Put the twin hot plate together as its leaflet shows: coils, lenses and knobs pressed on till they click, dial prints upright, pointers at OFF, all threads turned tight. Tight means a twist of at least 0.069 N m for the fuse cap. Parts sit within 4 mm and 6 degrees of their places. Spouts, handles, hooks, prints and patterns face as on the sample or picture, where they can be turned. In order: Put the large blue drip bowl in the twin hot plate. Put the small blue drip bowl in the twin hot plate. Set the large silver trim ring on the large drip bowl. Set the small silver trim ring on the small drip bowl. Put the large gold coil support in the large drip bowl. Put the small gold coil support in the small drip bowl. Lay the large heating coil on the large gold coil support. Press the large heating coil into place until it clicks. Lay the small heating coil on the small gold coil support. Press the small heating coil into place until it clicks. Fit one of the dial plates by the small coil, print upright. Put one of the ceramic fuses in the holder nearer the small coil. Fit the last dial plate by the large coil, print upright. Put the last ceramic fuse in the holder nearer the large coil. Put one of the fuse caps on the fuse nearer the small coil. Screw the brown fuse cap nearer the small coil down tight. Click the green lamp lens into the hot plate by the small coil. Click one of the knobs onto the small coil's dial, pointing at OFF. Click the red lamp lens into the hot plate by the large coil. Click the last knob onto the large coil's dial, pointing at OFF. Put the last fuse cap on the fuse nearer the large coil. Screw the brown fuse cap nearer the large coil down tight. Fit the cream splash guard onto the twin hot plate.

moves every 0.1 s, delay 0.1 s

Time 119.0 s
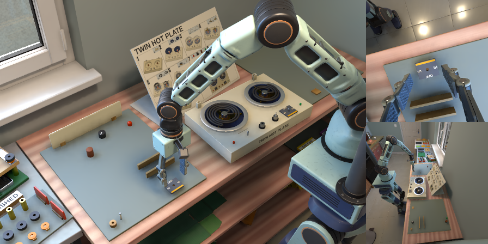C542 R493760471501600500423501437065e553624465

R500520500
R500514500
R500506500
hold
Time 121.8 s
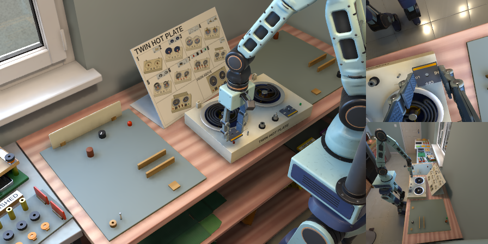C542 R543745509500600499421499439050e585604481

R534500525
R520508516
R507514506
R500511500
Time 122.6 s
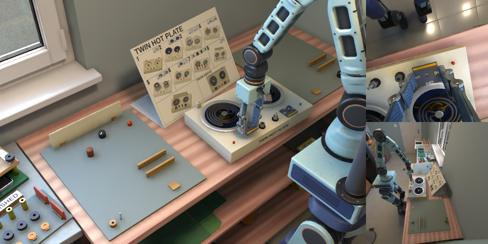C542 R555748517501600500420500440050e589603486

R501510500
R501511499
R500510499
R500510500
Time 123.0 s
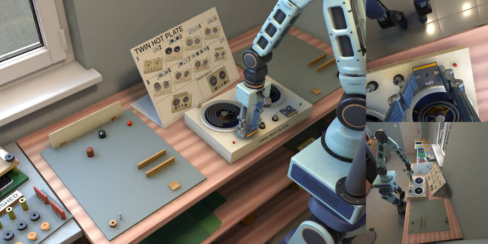C542 R555752517500600500420500440050e586604488

R500510500
R500507500
hold
hold
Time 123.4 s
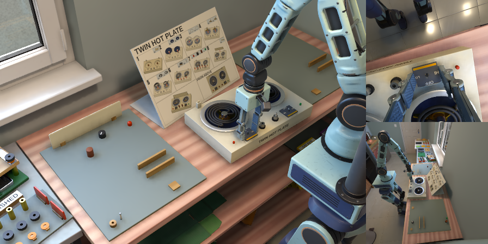C542 R555756517501600500420500440050e583606490

hold
R500499500500500500510
R500499500500500500507
R500500500
hold
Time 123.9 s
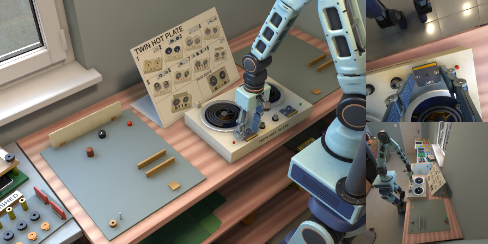C542 R555755517500600500420500440057e583606490

R499495500
R499486499
R490483492
R475487481
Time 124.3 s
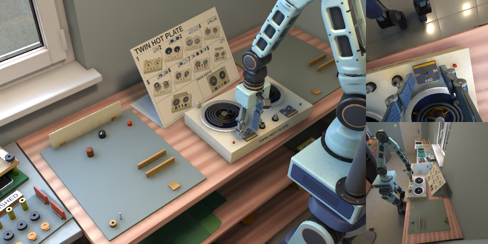C542 R555752517500600500420500440057e585605488

R463492472
R458496467
R458498467
R456499467499499501500
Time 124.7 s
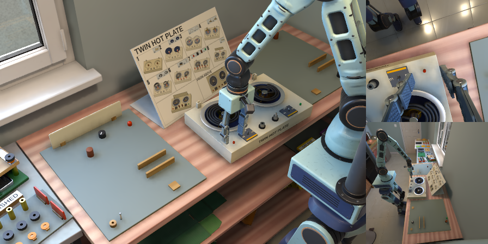C542 R539749505501600500420501440057e582605481

R456499466
R458499467
R458498468
R458498467500499500500e479512482
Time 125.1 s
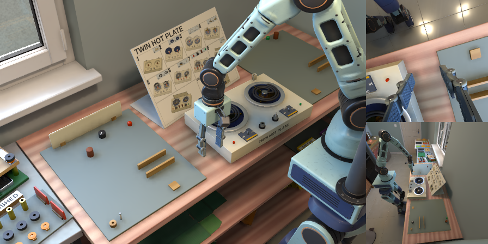C542 R520748490501600500421501439057e574608476

R458499467
R457499467
R456498467
R457498468
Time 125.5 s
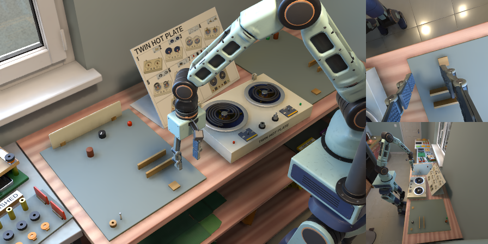C542 R501748476501600500421501439057e564614468

R458498467499499501500
R457499467
R456499467500499501500
R457499468
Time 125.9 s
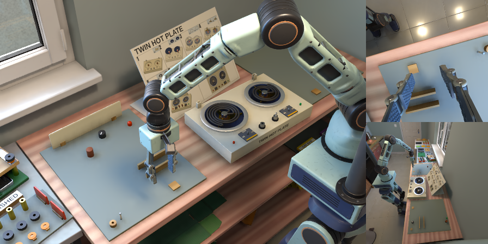C542 R483747462501600500422501438057e554623462

R457498467
R457498466
R458501468
R462505471499499501500
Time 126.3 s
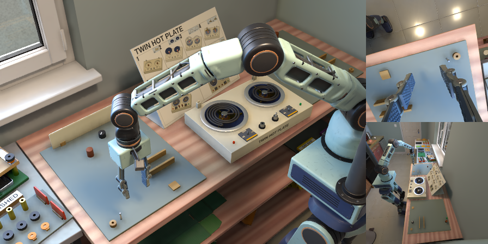C542 R464746448502600500422501438057e544636456

R471510478
R485515489
R496513498
R499506501
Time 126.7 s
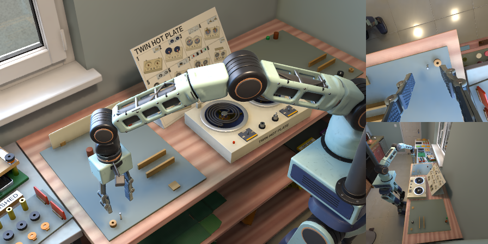C542 R455752440502600500422501437057e536651452

hold
hold
hold
R500500500500500500463
hold
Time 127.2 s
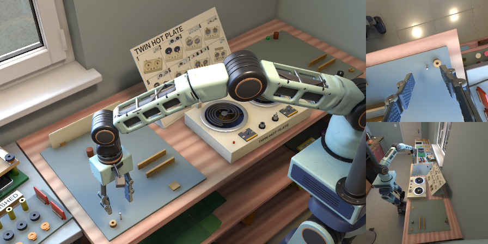C542 R454752441501600500422500437057e536651452

hold
hold
hold
hold
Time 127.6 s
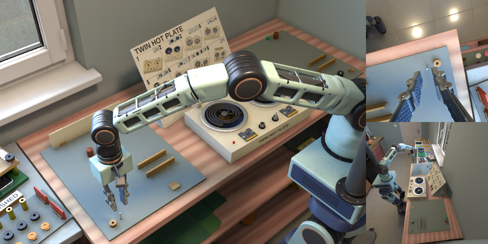C542 R454752441501600500422500437020e536652452

R500504500
R500512500
R500520501
R499525501
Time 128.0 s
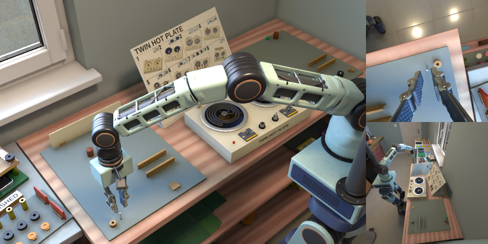C542 R454756441501600500422500437020e535653452

R499523500
R500518500
R500509500501500501500
hold
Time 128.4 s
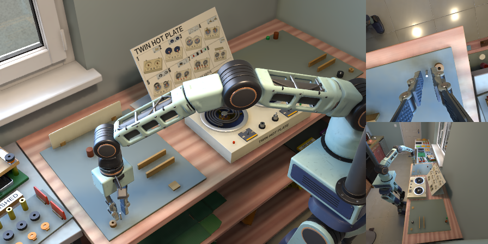C542 R454765441501600500422500437020e533658452

R500501500
hold
hold
R500500499500500500480
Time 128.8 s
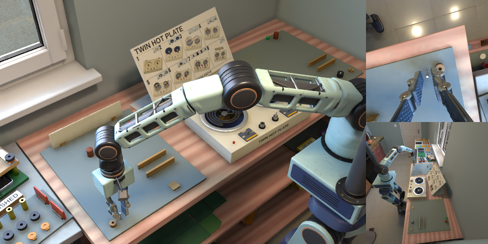C542 R454765441500600501422501437020e533658452

hold
hold
hold
hold
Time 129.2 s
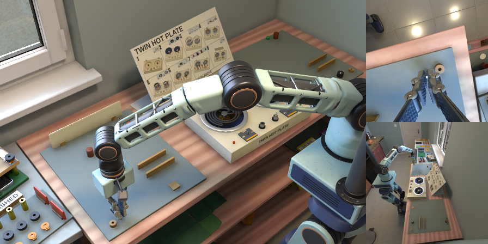C542 R454765441500600501422501437005e534658452

hold
R500497500
R500491500
R500483501
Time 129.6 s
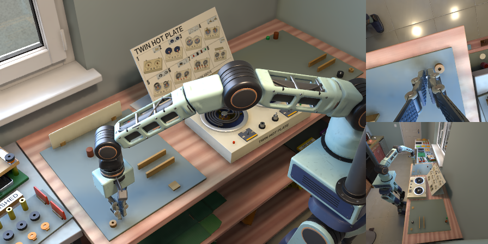C542 R454764441500600500422501437005e534658452

R500474501
R499466501
R499461502
R499465502
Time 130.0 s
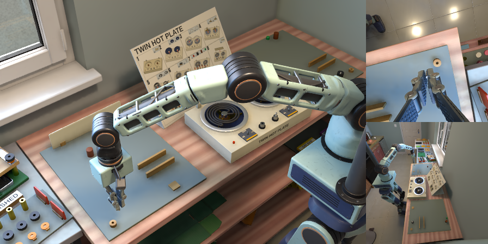C542 R454754441500600500422500437005e536652452

R499474502
R499486501
hold
R500499500
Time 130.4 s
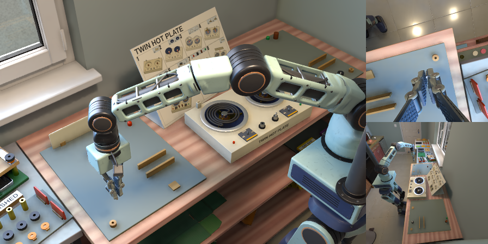C542 R454742442500600500422501437005e537648453

hold
hold
B500499500
B500496500
B500493500
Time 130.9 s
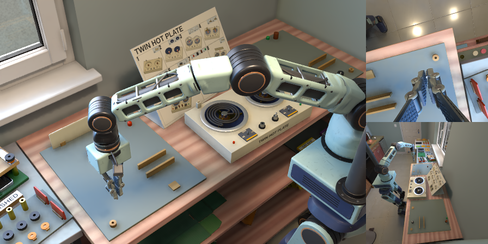C542 R454742442500600501422501437005e538648453

B500489500
R500500500 B500486500
B500483500
B500479500
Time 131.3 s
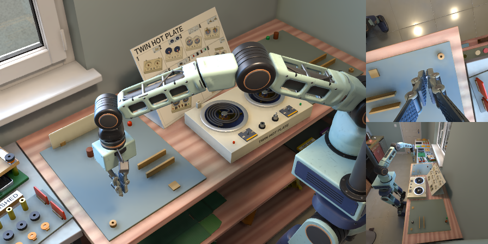C542 R458742445500600501422501437005e541648456

B500476500
B500473500
B500471500
B500468500
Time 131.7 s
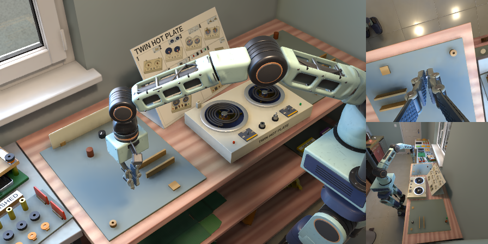C542 R466742452500600501422501437005e549648462

B500466500
B500465500
B500464500
B500462500
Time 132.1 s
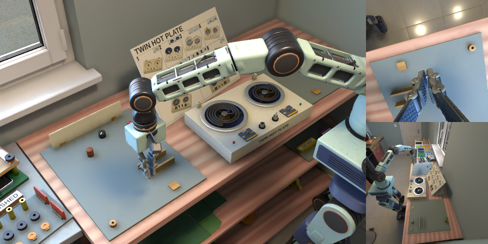C542 R477742461500600500422501437005e560648471

B500461500
B500461500
B501461500
B501460500
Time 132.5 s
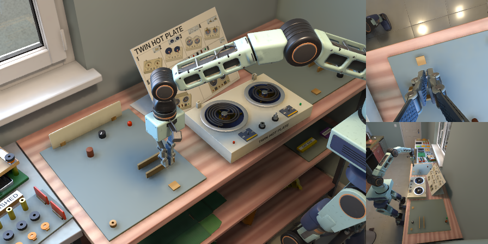C542 R490742472500600500422501437005e573648482

B500461500
B500463500
B500464501
B500466501
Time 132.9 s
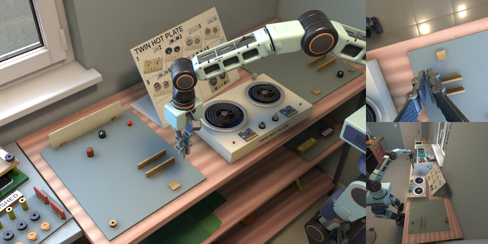C542 R503742482500600500422501437005e585648492

B500467500
B500469500
B500472500
B500475500
